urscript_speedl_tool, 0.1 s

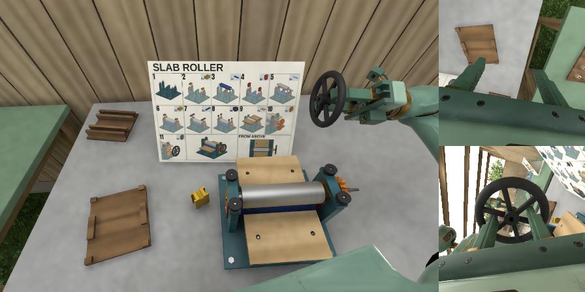R 231 278 340, -100 -8 -1, -8 88 46, 48. L -398 260 88, 0 100 4, -100 0 1, 85. Base. Head -16 52. Camera 551, 0 79 61, 100 0 0

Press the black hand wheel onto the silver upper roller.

speedl(in_tool([-0.193, 0.051, -0.222, -0.08, -0.14, -0.05]), a=5) # right
rq_move(234) # right
speedl(in_tool([0.000, 0.000, 0.000, 0.00, 0.00, 0.00]), a=5) # left
rq_move(57) # left
set_base([0.000, 0.000, 0.00])
set_head([0.00, 0.00])
